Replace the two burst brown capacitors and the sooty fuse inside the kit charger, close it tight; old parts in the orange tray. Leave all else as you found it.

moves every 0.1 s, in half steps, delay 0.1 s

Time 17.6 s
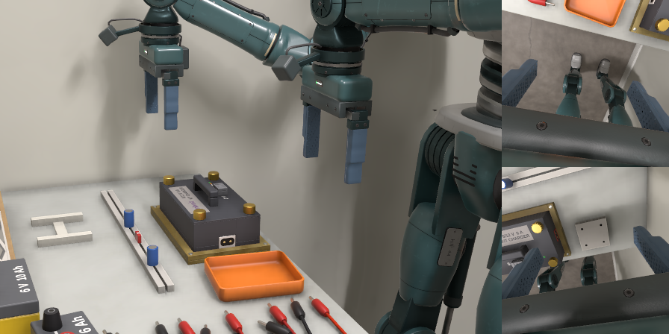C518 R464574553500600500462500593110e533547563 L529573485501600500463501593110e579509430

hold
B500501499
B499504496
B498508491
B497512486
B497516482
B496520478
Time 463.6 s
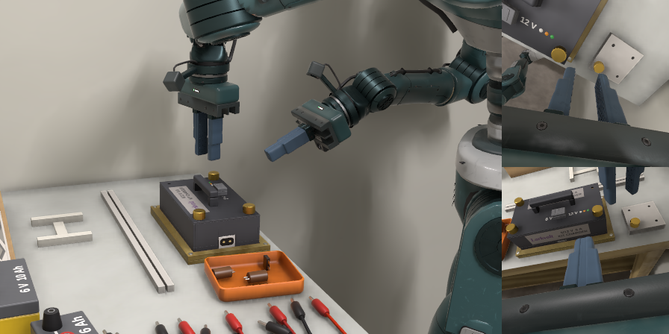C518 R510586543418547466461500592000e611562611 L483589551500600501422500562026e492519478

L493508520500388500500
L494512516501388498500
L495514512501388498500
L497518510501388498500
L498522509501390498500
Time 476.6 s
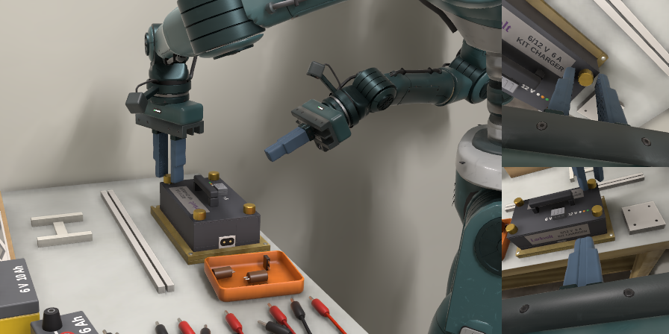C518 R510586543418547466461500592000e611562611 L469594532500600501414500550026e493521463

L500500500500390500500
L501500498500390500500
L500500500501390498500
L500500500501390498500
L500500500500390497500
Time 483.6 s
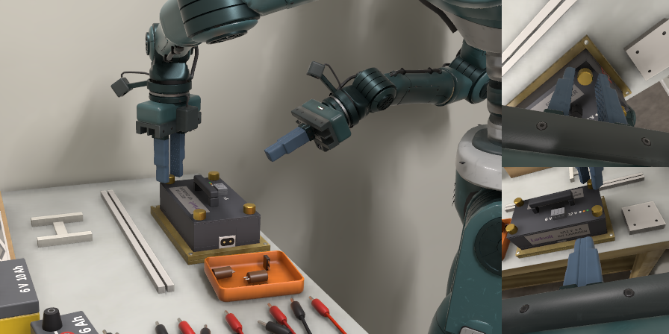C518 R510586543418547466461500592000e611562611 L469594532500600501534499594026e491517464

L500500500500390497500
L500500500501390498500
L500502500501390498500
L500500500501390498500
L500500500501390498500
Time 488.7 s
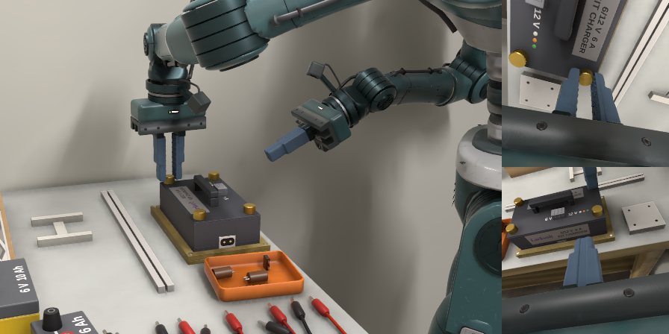C518 R510586543418547466461500592000e611562611 L469594532501600501404501474016e493523463

L500500500500610503500
L500500500499610504500
L500500500499610504500
L502500501500610503500
L503500500500610503500
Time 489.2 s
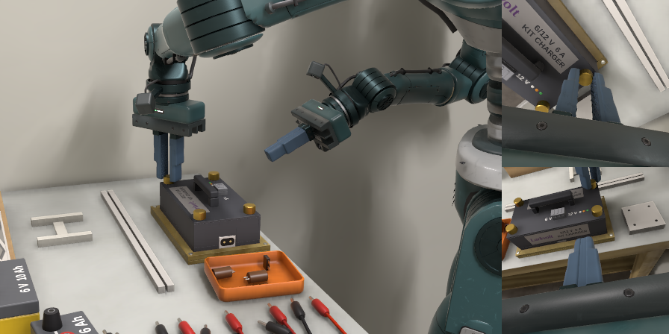C518 R510586543419547466461500592000e611562611 L469594533500600500426500567016e492520464

L501500498500610503500
L501500498502610501500
L501500498502610501500
L501500498502610501500
L501500498500610503500
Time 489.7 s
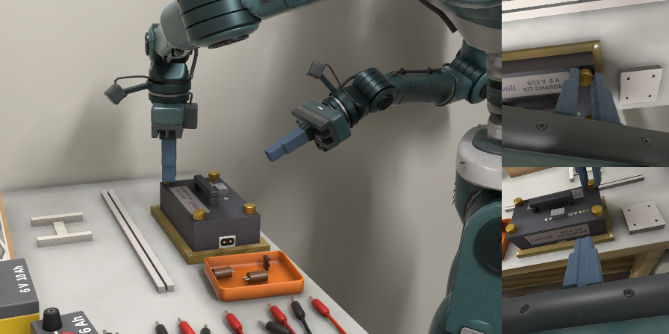C518 R510586543418547466461500592000e611562611 L469594533500600501516499599016e491517464

L501500498499608502500
L501500498499608502500
L501500498499604502510
L501500498499566502500
hold
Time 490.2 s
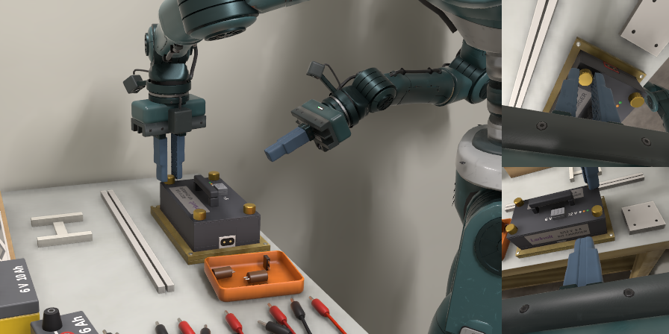C518 R510586543418547466461500592000e611562611 L469594532500600501586499551026e491515464

hold
L499500502500492500500
L499500502500456500500
L500500500500416497500
L500500500500394497500
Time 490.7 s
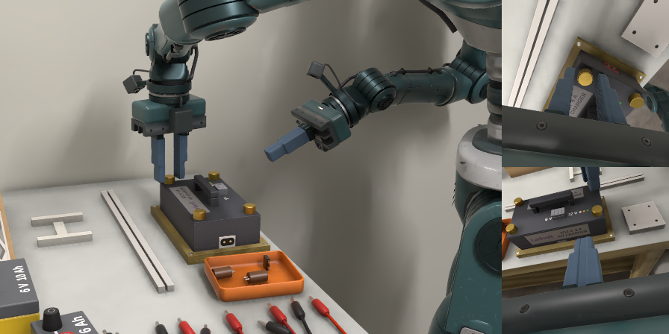C518 R510586543418547466461500592000e611562611 L469594533500600501568499574026e491516464

L500500500501390498500
L500500500500390500500
L500500500500390497500
L500500500501392498500
L500500500501390498500
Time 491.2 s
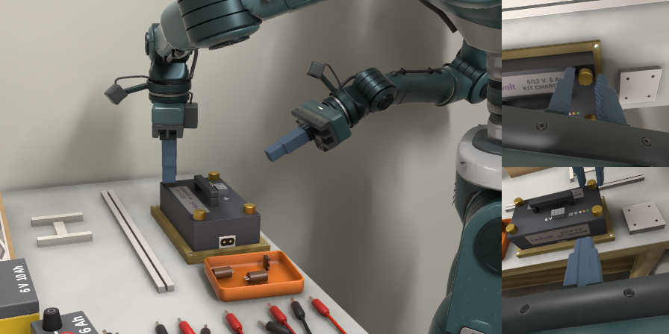C518 R510586543418547466461500592000e611562611 L469594533500600501475499597026e492518464

L500500500501390498500
L500500500500390497500
L500500500500392497500
L500500500501390498500
L500500500501390498500
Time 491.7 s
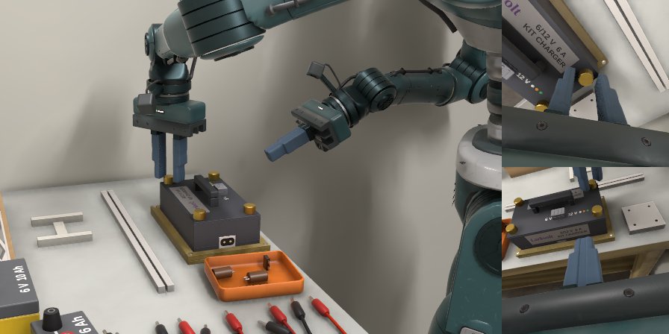C518 R510586543418547466461500592000e611562611 L469594533500600501405500532026e493521463

L501500498500390497500
L500500500500390497500e502506501
L499500502500392500500
L499500502500392500500
L500500500501390498500
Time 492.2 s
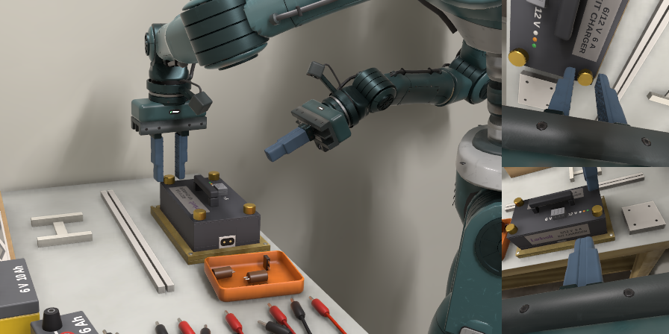C518 R510586543419547466461500592000e611563611 L469594533499600501422500438026e494524463

L501500498500390497500
L500500500500390497500
L500500500501392498500
L500500500501392498500
L500500500501390498500
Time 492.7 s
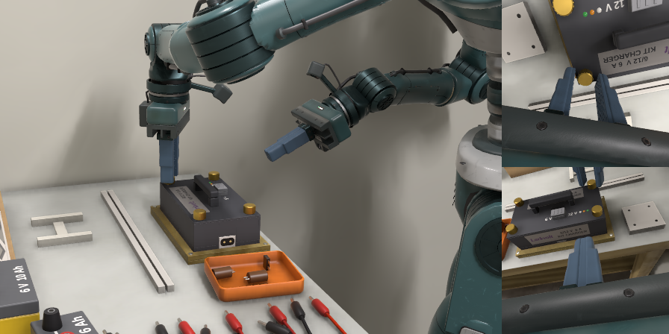C518 R510586543418547466461500592000e611563611 L469594532500600501510501400026e496528463

L500500500500390497500
L500500500500390497500
L500500500501390498500
L500500500500392500500
L500500500500390497500
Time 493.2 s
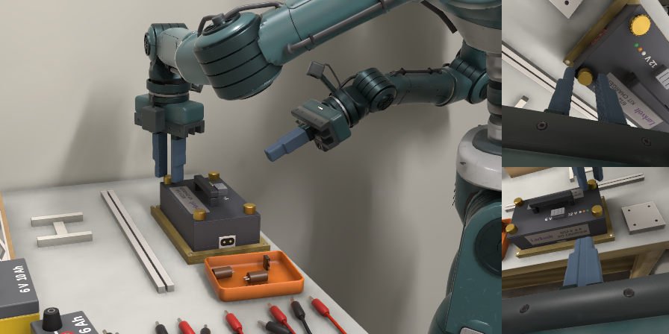C518 R510586543419547466461500592000e611563611 L469594532499600501589501454026e498533463

L500500500500390497500
L498500499501398498500
L500500500500434500500
L500500500500476500500
hold
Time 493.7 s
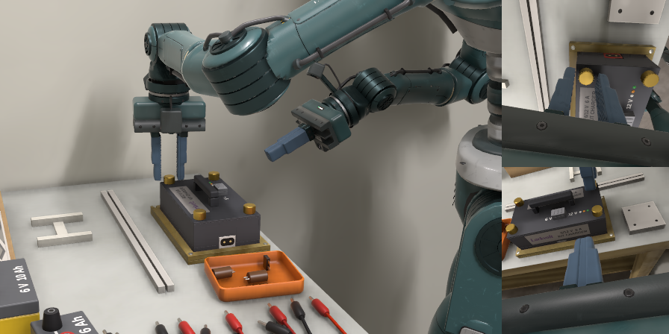C518 R510586543418547466461500592000e611563611 L469594532500600501598500522026e500536464

L500500500500500500484
hold
hold
hold
hold
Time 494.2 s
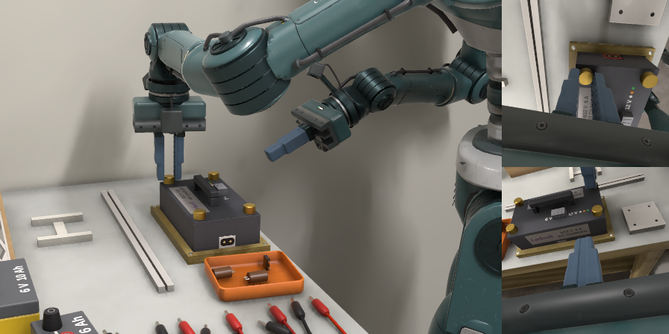C518 R510586543418547466461500592000e611563611 L469594532500600501598500522016e500536464

hold
L500500500500544500500
L500500500500590500500
L502500501499610502500
L502500501500608503500
L500500500500610503500
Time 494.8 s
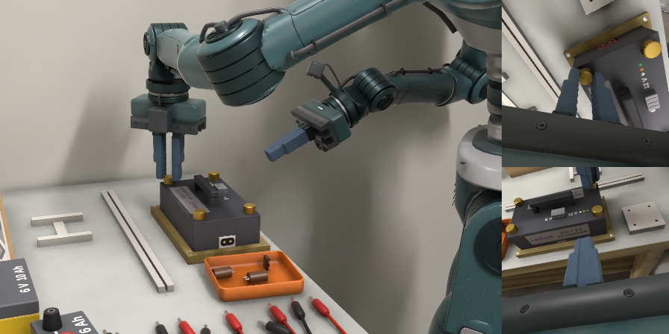C518 R510586543419547466461500592000e611563611 L469594532500600501588500453016e498532463

L500500500500610503500
L500500500500610503500
L502500501500610503500
L503500500500610503500
L503500500500610503500
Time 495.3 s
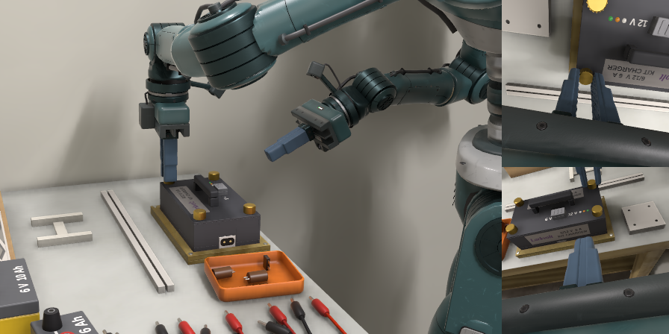C518 R510586543419547466461500592000e611563611 L469594533500600500508501400016e495528463

L501500498500610503500
L501500498500608500500
L501500498499610502500
L501500498499610502500
L501500498499610502500
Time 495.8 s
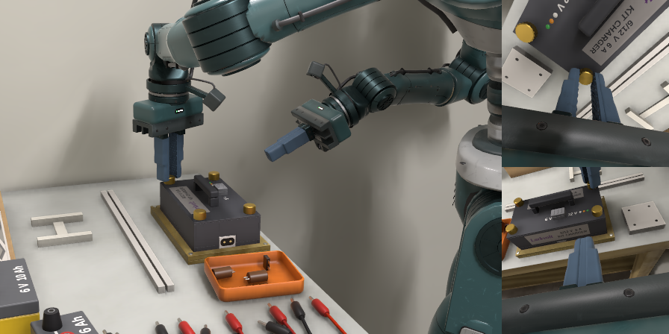C518 R510586543419547466461500592000e611563611 L469594533500600502421501439016e494524463

L501500498497608503500
L501500498497608503500
L501500498499610502500
L501500498499610502500
L501500498500610503500
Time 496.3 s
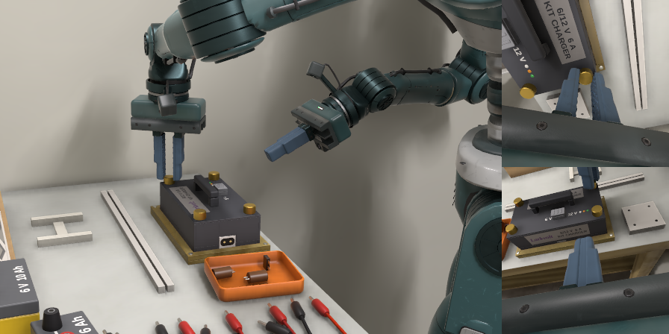C518 R510586543419547466461500592000e611563611 L469594533501600501406500533016e492521463

L501500498500610503500
L500500497500610503500
L500500497500610503500
L500500497500608503500
L500500500500610503500
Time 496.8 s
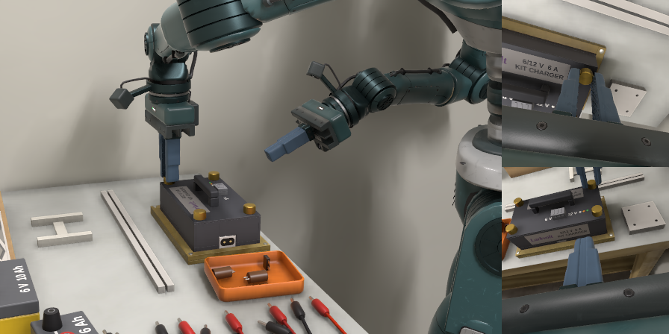C518 R510586543418547466461500592000e611563611 L469594533500600501477499597016e491518464

L500500500500610503500
L500500500500610503500
L500500500500610503500
L500500500499610502500
L500500500499602502500
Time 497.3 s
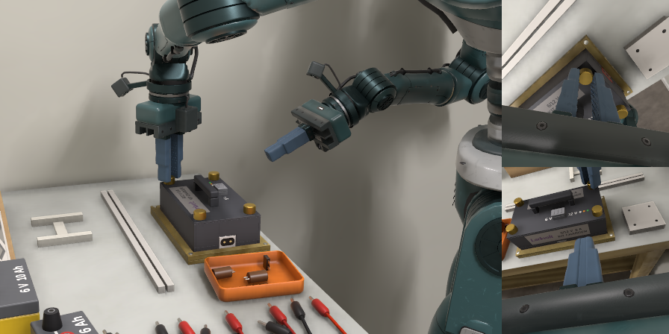C518 R510586543419547466461500592000e611563611 L469594532500600501569499572016e491516464

L500500500499564502500
L500500500499526502500
hold
hold
L500500500500500500510
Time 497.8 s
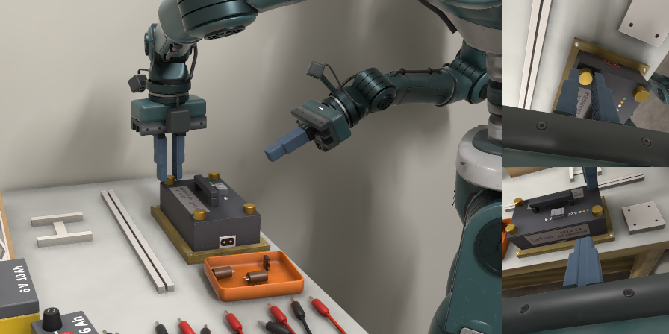C518 R510586543419547466461500592000e611563611 L469594532500600501587499549016e490515464

hold
hold
hold
L500500500502492501500
L500500500500456500500
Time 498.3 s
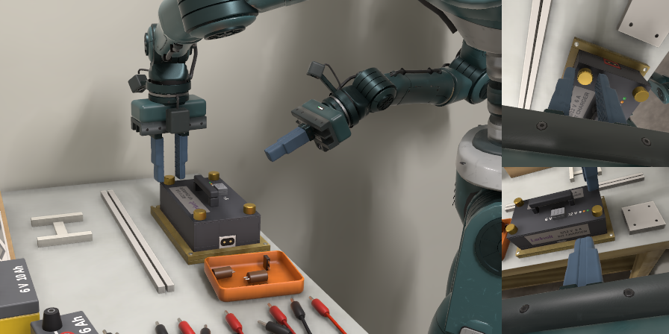C518 R510586543418547466461500592000e611563611 L469594532500600501586499551026e491515464

L500500500500416500500
L500500500500394497500
L500500500500392497500
L500500500501390498500
L500500500501392498500
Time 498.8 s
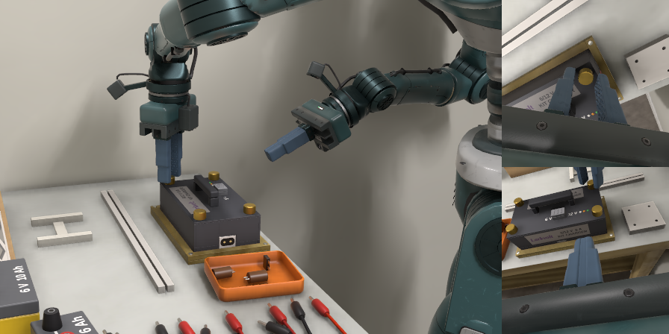C518 R510586543419547466461500592000e611563611 L469594533500600501516499599026e491517464

L500500500501390498500
L500500500500392497500
L500500500500392497500
L500500500501390498500
L500500500500390500500e503504500
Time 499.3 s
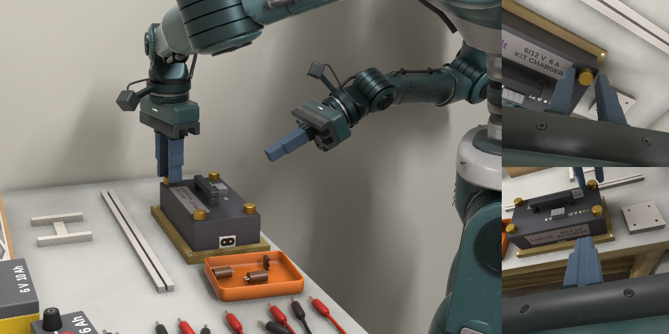C518 R510586543418547466461500592000e611563611 L469594533500600501426499567026e492520463

L500500500500392497500
L499500502500392497500
L500502500501392498500
L500500500501392498500
L501500498501390498500
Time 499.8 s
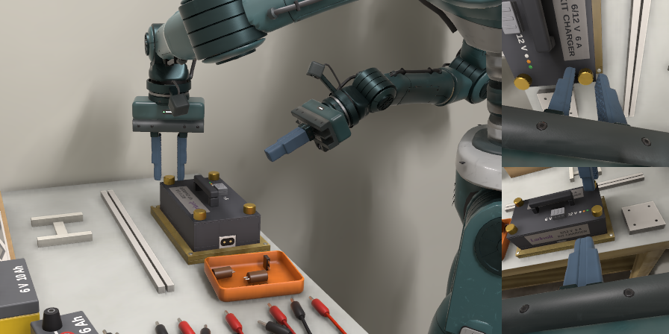C518 R510586543418547466461500592000e611562611 L469594533500600501403500475026e493522463

L500500500500390497500
L500500500500390497500
L500500500498392499500
L500500500500392500500
L499500502501390498500
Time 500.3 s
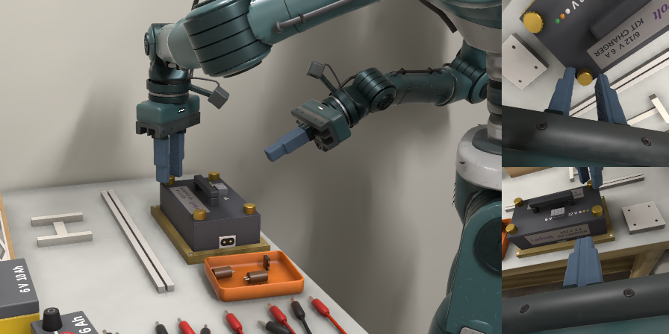C518 R510586543419547466461500592000e611562611 L469594532500600501468501405026e495526463

L500500500501390498500
L500500500500390497500
L500500500501400498500
L500500500500434500500
hold
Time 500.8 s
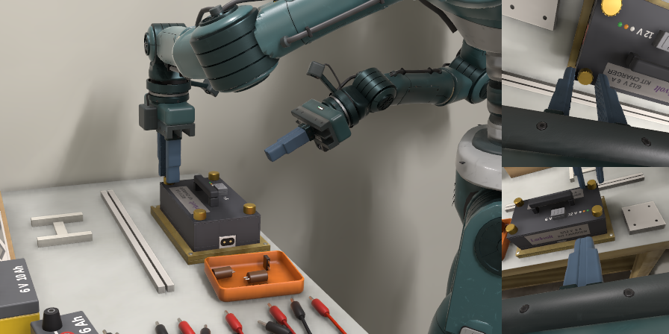C518 R510586543418547466461500592000e611562611 L469594532500600501552501415026e497530463

L499500502500496500500
L500500500500500500484
hold
hold
hold
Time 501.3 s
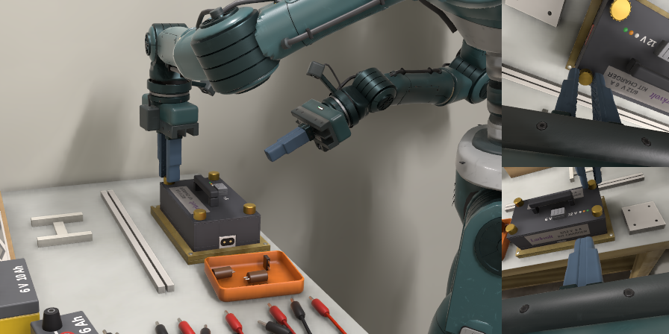C518 R510586543418547466461500592000e611562611 L469594533499600501554501416016e497530463

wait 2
L500500500500546500500
L500500500499590502500
L500500500499608502500
L500500500499608502500
L500500500499610502500
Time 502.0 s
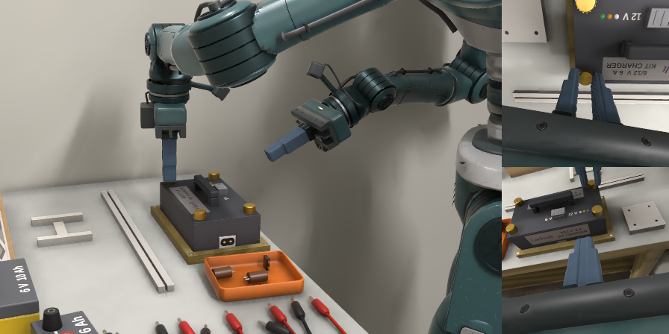C518 R510586543418547466461500592000e611562611 L469594533500600501496501400016e495527463

L500500500500610503500
L500500500500612503500
L500500500499612504500
L500500500497610503500
L500500500497610503500
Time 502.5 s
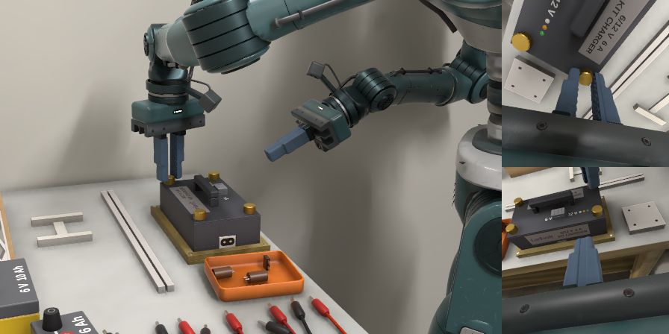C518 R510586543418547466461500592000e611562611 L469594533500600501413501450016e493523463

L500500500500610503500
L500500500500610503500
L500500500500610503500
L500500500499612504500
L500500500500612503500
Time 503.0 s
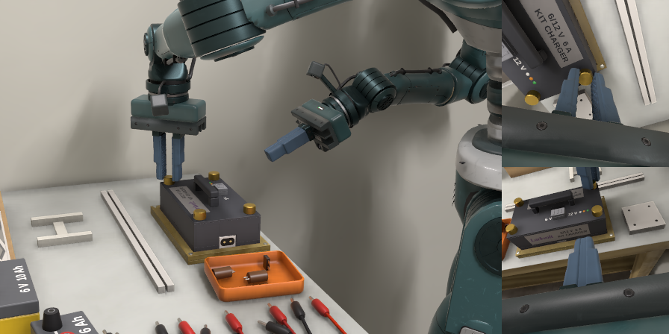C518 R510586543418547466461500592000e611562611 L469594533501600501411500546016e492520464

L500500500500610503500
L500500500500610503500
L500500500500610503500
L501500498500610503500
L501500498500610503500
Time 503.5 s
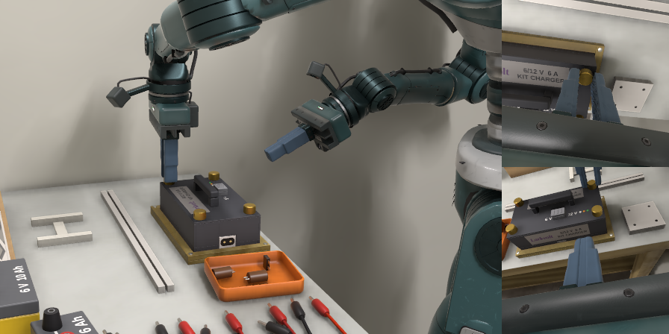C518 R510586543418547466461500592000e611562611 L469594533500600501491499600016e491517464

L501500498499612502500
L501500498499606502500
L500500500500486500500
hold
hold
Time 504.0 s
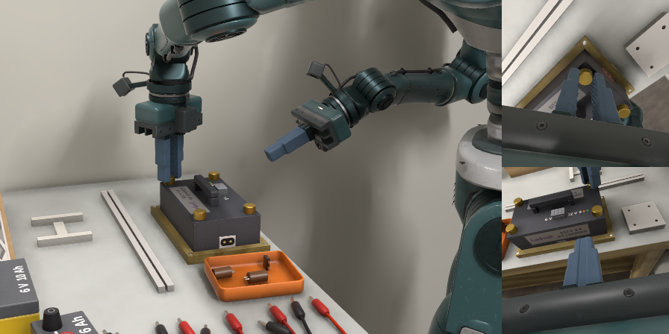C518 R510586543418547466461500592000e611562611 L469594532499600501537499593016e491516464

hold
hold
L500496500500520500500
L500494500500540500500
L500494500500552500500
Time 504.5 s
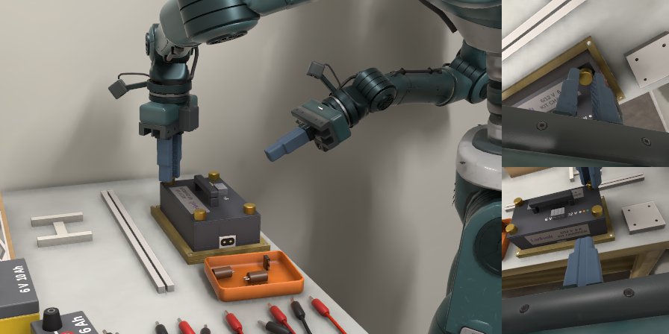C518 R510586543419547466461500592000e611562611 L469594532500600501546499589016e491516464

L500496500500550503500
L500498500500532503500
L500498500500514500500
hold
hold
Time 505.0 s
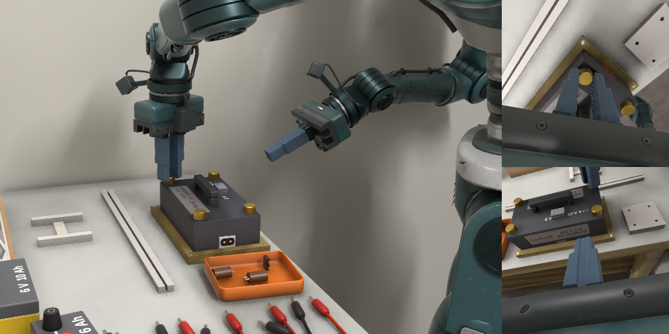C518 R510586543418547466461500592000e611562611 L469594532500600501565500576016e491515464

L500496500500500500510
hold
hold
L500502500
hold
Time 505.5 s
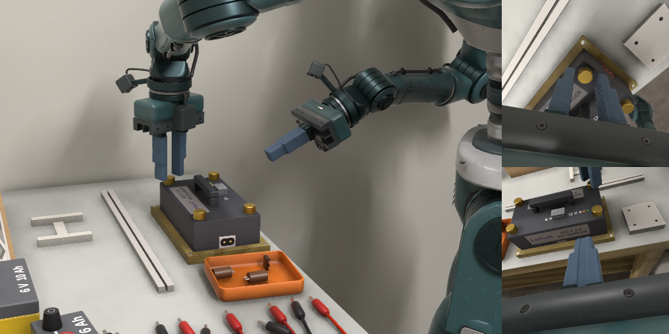C518 R510586543418547466461500592000e611562611 L469593533499600501565500576026e491515464

hold
hold
R500498500500500500540 L501482498
R500496500500500500540 L501464498
R500496500500500500540 L501442498
R500498500500500500540 L508432496500500500540
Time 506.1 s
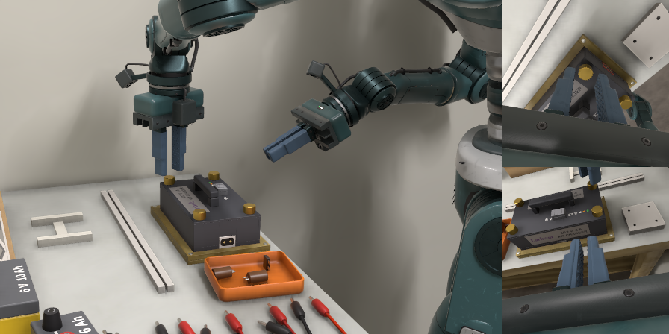C518 R510586543419547466461500592016e611562611 L469588532499600501565500576026e490512462

R500498500500500500540 L520432488500500500540
R500500500500500500540 L537444479500500500540
R500500500500500500540 L556458468500500500540
R500500500500500500532 L565466463
L558474468
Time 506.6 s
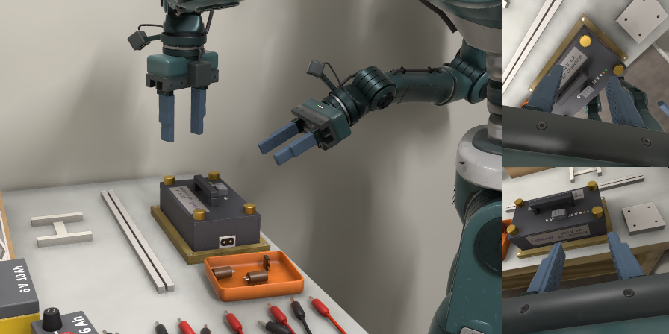C518 R510586543419547466461500592061e611562611 L478573527499600501566500576062e490505452

L541482477
L520490488
L507498495
hold
hold
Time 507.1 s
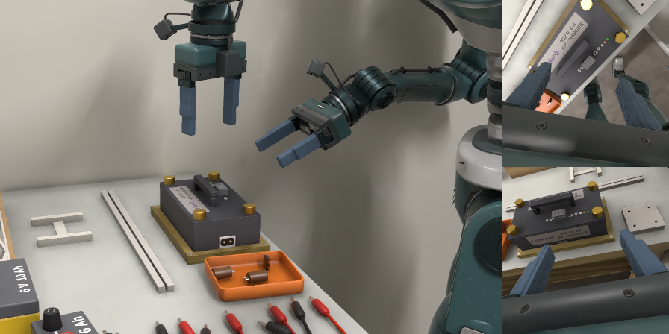C518 R510586543419547466461500592079e611562611 L486570523499600501565500576079e491504448

hold
hold
R500502500
R500504500
hold
hold
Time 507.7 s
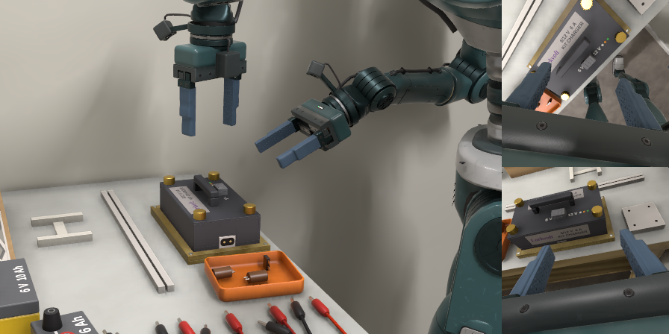C518 R510586543419547466461500592079e611562611 L486570523499600501565500576079e491504449

hold
hold
hold
hold
hold
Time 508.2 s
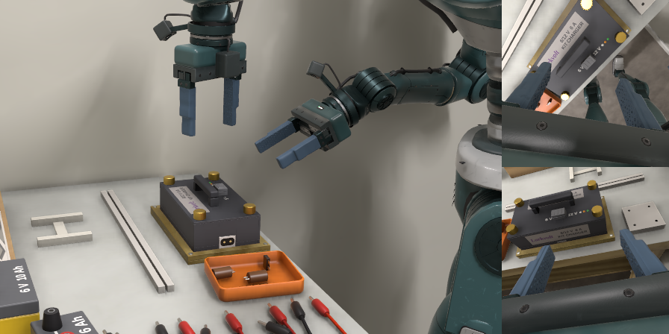C518 R510586543419547466461500592079e611562611 L486570523499600501565500576079e491504449

hold
hold
hold
hold
hold
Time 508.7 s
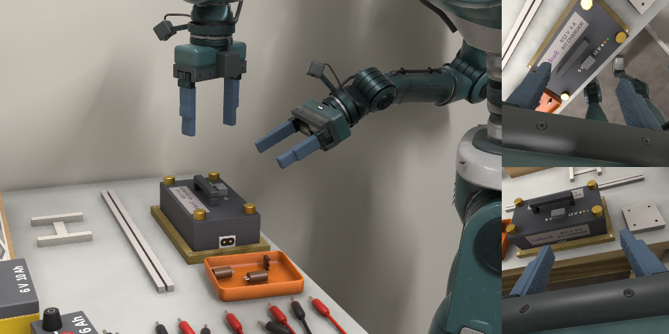C518 R510586543419547466461500592079e611562611 L486570523499600501565500576079e491504449

done
